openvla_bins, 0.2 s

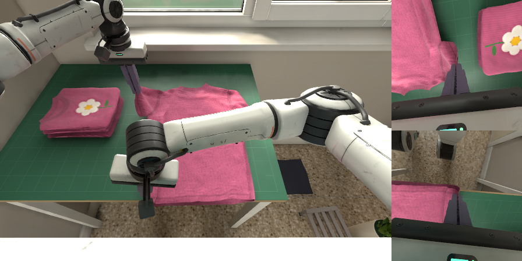R -136 165 492, -23 56 80, -97 -13 -19, 3. L -206 -143 629, 0 54 84, -100 0 -1, 2. Base. Head 0 55. Camera 1294, 0 -57 -82

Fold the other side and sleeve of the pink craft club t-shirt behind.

124 130 131 128 134 124 0 116 137 139 128 128 128 0 128 128 128 128 128
